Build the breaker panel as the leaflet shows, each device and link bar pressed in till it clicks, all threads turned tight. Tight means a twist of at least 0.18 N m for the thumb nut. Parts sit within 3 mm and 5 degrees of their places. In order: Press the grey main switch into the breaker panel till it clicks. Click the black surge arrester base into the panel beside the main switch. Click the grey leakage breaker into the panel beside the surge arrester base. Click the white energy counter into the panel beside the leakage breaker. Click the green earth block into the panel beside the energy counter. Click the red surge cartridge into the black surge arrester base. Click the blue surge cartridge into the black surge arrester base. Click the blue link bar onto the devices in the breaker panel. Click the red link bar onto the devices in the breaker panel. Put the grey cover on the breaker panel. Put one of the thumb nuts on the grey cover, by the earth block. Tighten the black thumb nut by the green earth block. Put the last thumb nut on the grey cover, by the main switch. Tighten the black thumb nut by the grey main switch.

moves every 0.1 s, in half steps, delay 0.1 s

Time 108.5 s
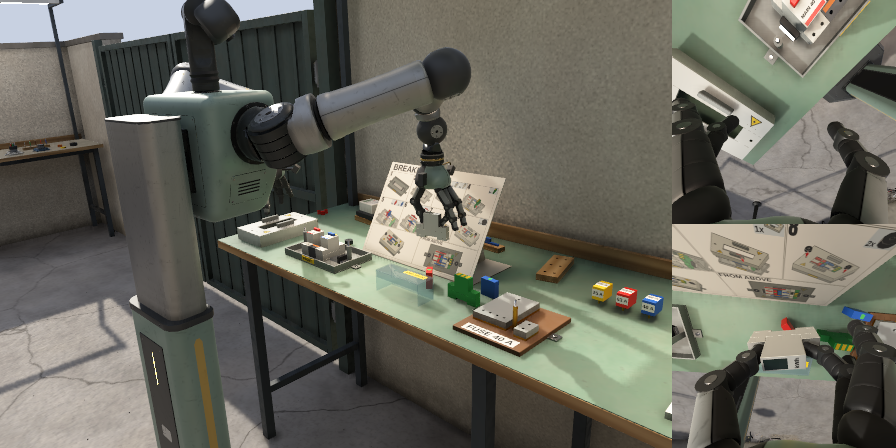C517 R557611599500600500575500433038t500471644i523578645m500527645r477578645e554516529 L443616676500600500474500403104t500561645i523401633m500440646r477398629e380514699

R443504537500538500500
R443504537502538500500
R445504537502538500500
R443502537500538500500e491490555
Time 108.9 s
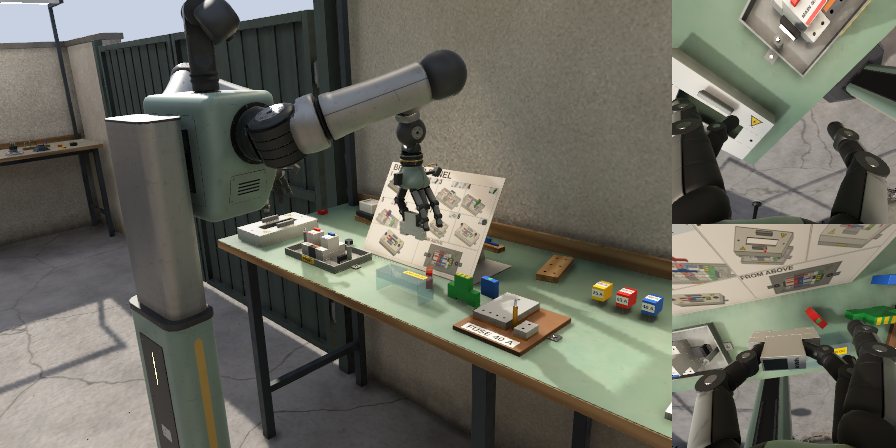C517 R545612608500600500553500415038t500471644i523578645m500527645r477578645e554517538 L443616676500600500474500403104t500561645i523401633m500440646r477398629e380514699

R443502537500538500500e483476560
R445502537500538500500e485484556
R443504535500538500500
R443504537502538500500
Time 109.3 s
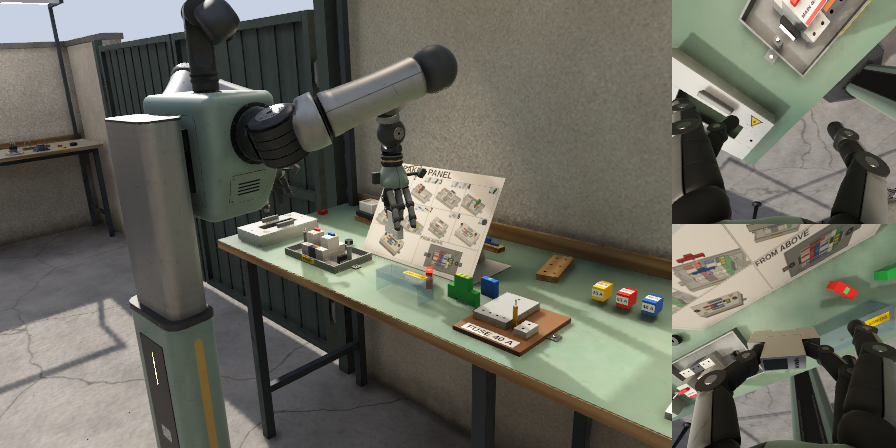C517 R533613616500600500527500404038t500471644i523578645m500527645r477578645e551514550 L443616676500600500474500403104t500561645i523401633m500440646r477398629e380514699

R445504537502538500500
R445504537500538500500
R443504537500538500500
R443504537500538500500e475500558
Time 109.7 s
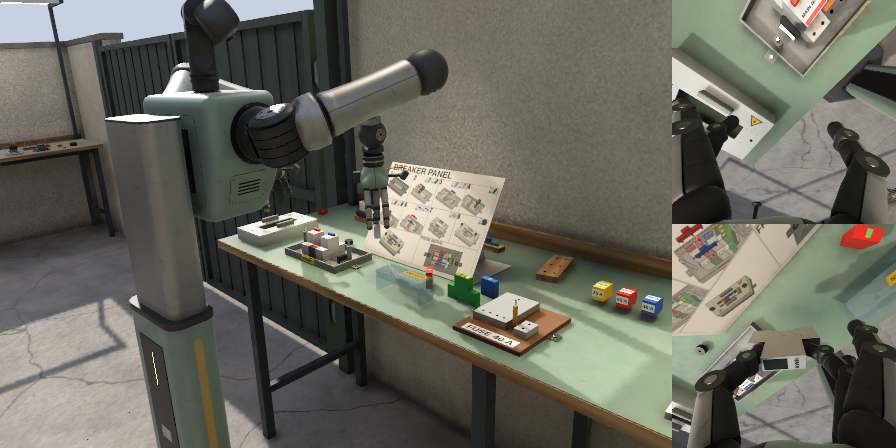C517 R522614624500600501502501400038t500471644i523578645m500527645r477578645e548516561 L443616676500600500474500403104t500561645i523401633m500440646r477398629e380514699

R445504537502538500500e467484557
R445504537502538500500e467488555
R445504535500538500500e471508555
R445506535500538500500
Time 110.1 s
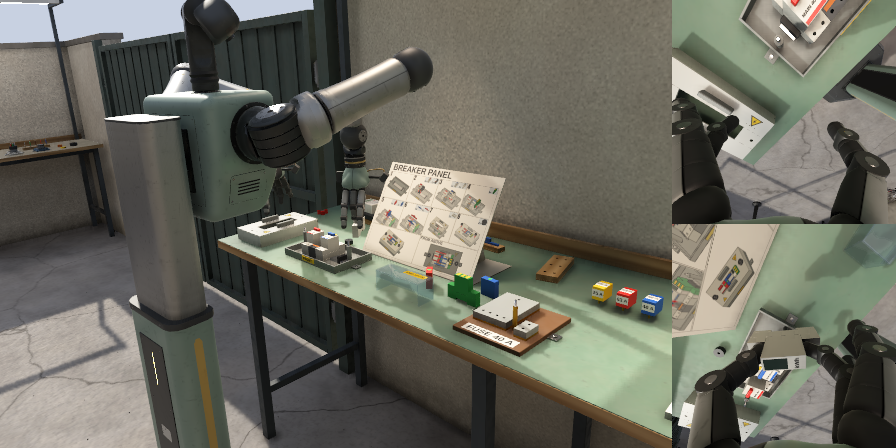C517 R508616633500600501470501405038t500471644i523578645m500527645r477578645e542515574 L443616676500600500474500403104t500561645i523401633m500440646r477398629e380514699

R447514535500538500500
R454526530502536500500
R462540523502538500500
R477550512502538500500
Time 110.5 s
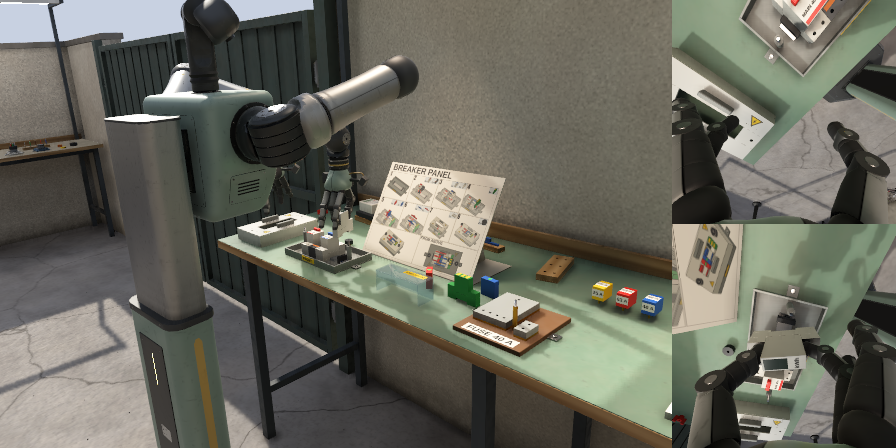C517 R497619641500600500444500417038t500471644i523578645m500527645r477578645e536520585 L443616676500600500474500403104t500561645i523401633m500440646r477398629e380514699

R492554503500534500500
R500546498500526500500
R500530496502516500500
R500512496
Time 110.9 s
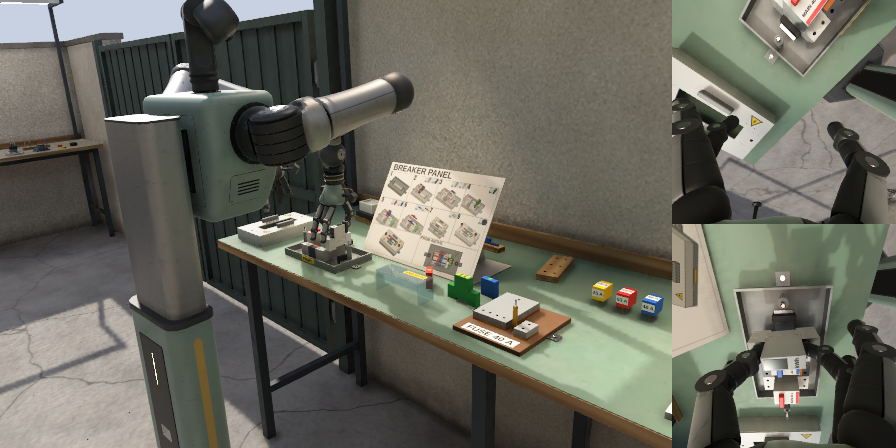C517 R494629644500600500427500432038t500471644i523578645m500527645r477578645e534529590 L443616676500600500474500403104t500561645i523401633m500440646r477398629e380514699

R500500496500502500500
hold
hold
hold
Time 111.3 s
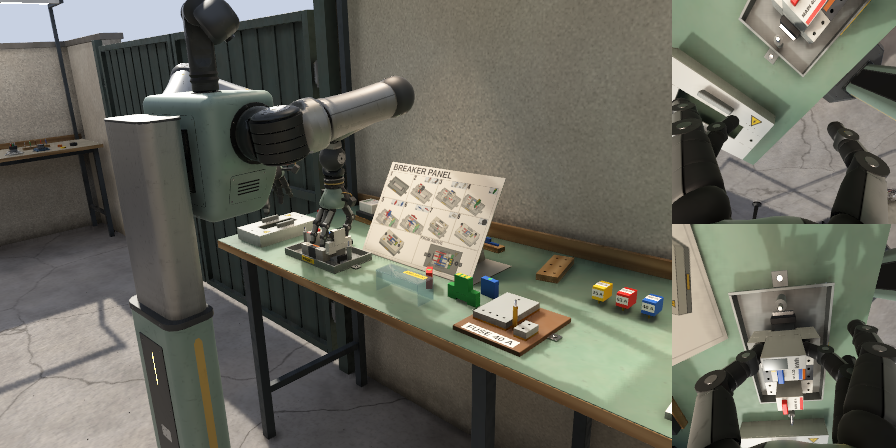C517 R494632643500600500423500436038t500471644i523578645m500527645r477578645e534530590 L443616676500600500474500403104t500561645i523401633m500440646r477398629e380514699

hold
hold
R502498496
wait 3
R492514505
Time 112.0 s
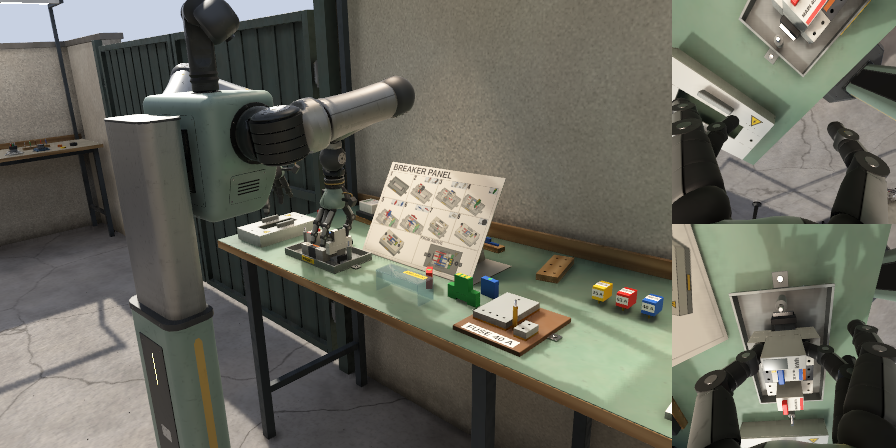C517 R494632643500600500423500436038t500471644i523578645m500527645r477578645e534530590 L443616676500600500474500403104t500561645i523401633m500440646r477398629e380514699

R487528511502500502500
R489530509
R494524505
R496520500
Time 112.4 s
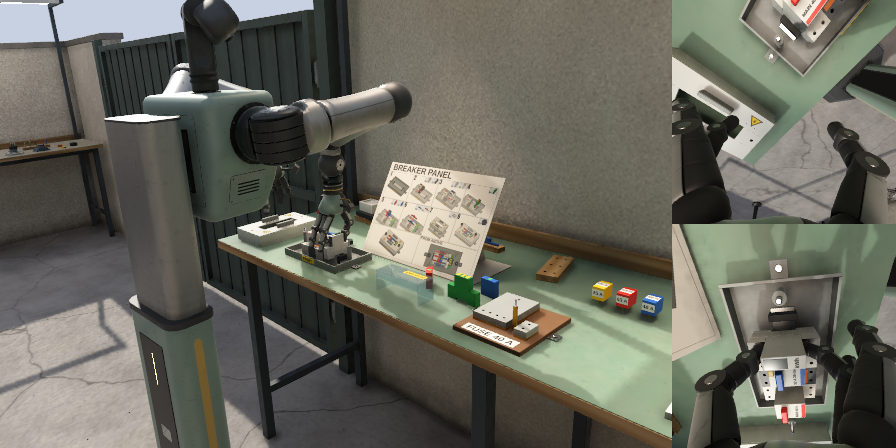C517 R492637645500600501423500436038t500471644i523578645m500527645r477578645e533534592 L443616676500600500474500403104t500561645i523401633m500440646r477398629e380514699

R500516498
R502514496e496502504
R502518496e496506504
R502524496
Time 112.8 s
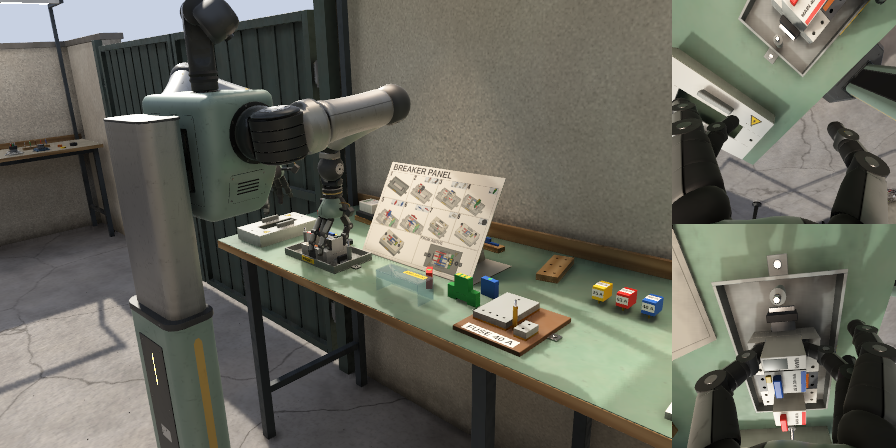C517 R492640646500600501423501436038t500471644i523578645m500527645r477578645e532535593 L443616676500600500474500403104t500561645i523401633m500440646r477398629e380514699

R502528496
hold
hold
hold
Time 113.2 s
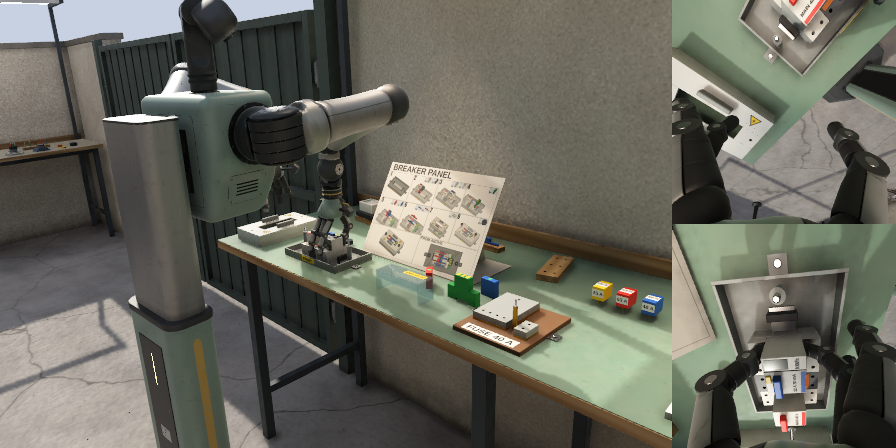C517 R492640646500600502423501436038t500471644i523578645m500527645r477578645e532535593 L443616676500600500474500403104t500561645i523401633m500440646r477398629e380514699

hold
R502520496
R502510496
R502500496
R500492496
hold
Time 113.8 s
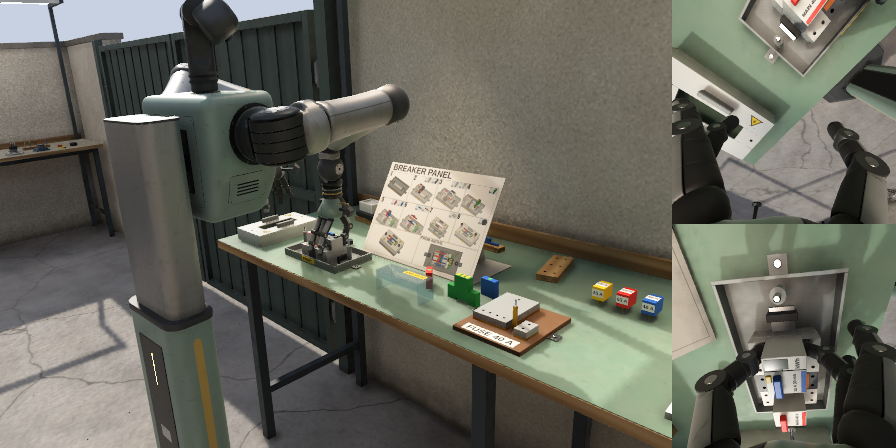C517 R492640646500600501423500436038t500472644i523578645m500527645r477578645e532535593 L443616676500600500474500403104t500561645i523401633m500440646r477398629e380515699

hold
hold
hold
R502492498
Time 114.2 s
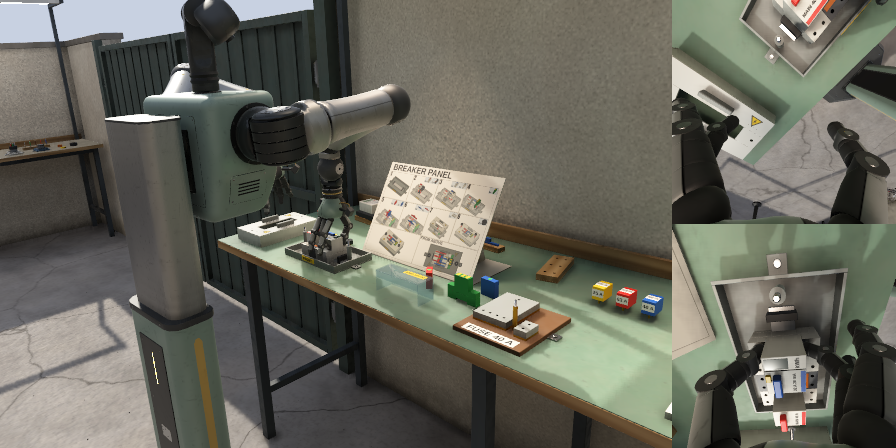C517 R492640646499600501423500436038t500471644i523578645m500527645r477578645e532535593 L443616676500600500474500403104t500561645i523401633m500440646r477398629e380514699

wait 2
R500496498t500518494m500472490
R500498498502502498500t500499500m500499500
Rm500500501
R500498498500500500500t500499500m500500499
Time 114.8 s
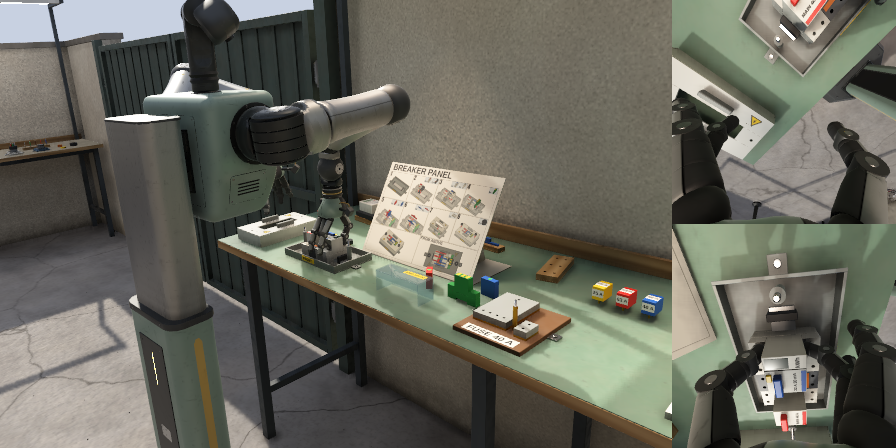C517 R492640646500600501423501436041t500470644i523578645m500528646r477578645e532535593 L443616676500600500474500403104t500561645i523401633m500440646r477398629e380514699

R500498498m500499500
Rt500499500m500500499
R500498496t500495500i500502499m500503500r500502499
Rt500491500i500512494m500507500r500513493
Ri500517491m500507500r500514492
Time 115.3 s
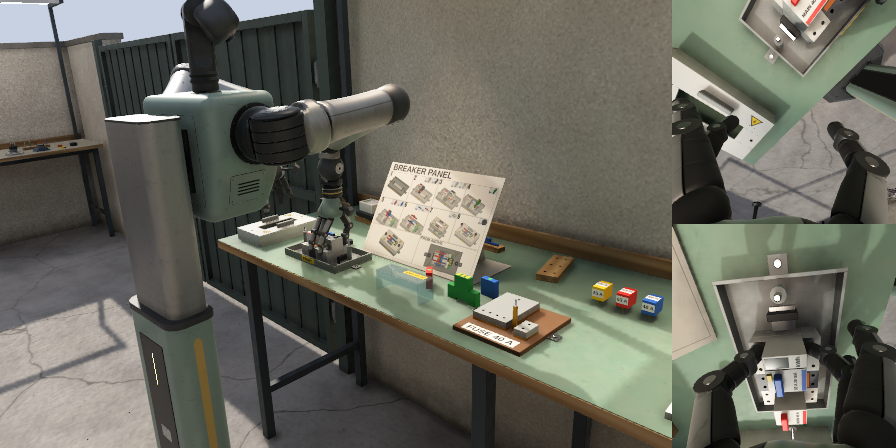C517 R492640646500600501423500436045t500468644i523578645m500531646r477578645e532535593 L443616676500600500474500403104t500561645i523401633m500440646r477398629e380514699

Rt500495501r500514492
R500494498t500499501i500513491m500501501r500513491
R500472498t500497501i500509493m500503501r500511492
R501446494500498500500t500496500i500507494m500504500
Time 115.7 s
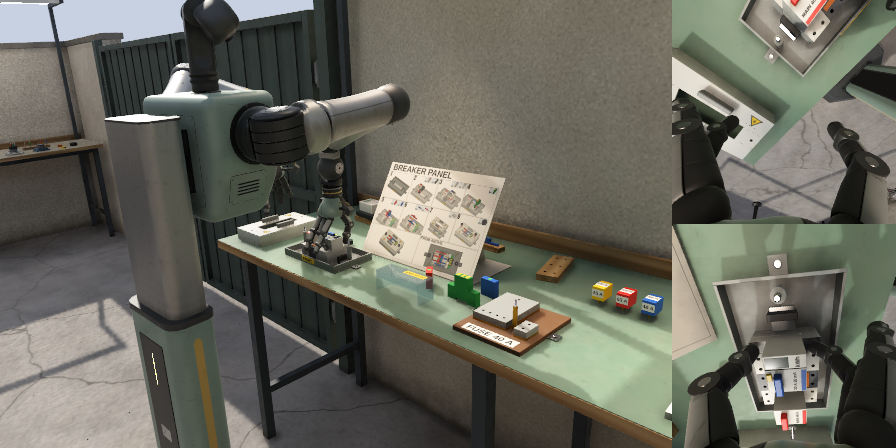C517 R492640646500600501423500436058t500462644i523593637m500537646r477593637e532535593 L443616676500600500474500403104t500561645i523401633m500440646r477398629e380514699

R514430481500486500500t500496500i500505496m500504500r500504496
R529428465500472500500r500503497
R547450446500464500500r500504497
R562478432500462500500r500503498e544468430
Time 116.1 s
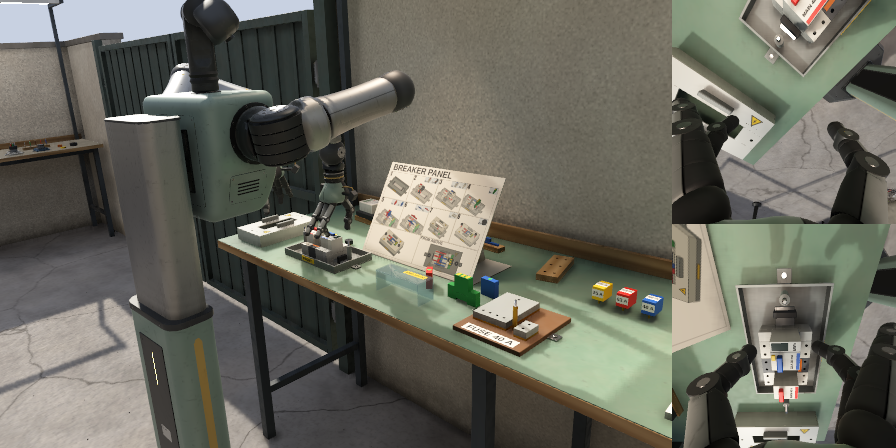C517 R495626643500600501430501429065t500458645i523601630m500541647r477599632e535526587 L443616676500600500474500403104t500561645i523401633m500440646r477398629e380514699

R570494426500464500500r500504497
R570498426498464500500r500501499
R568498426498464500500
R566498424498464500500
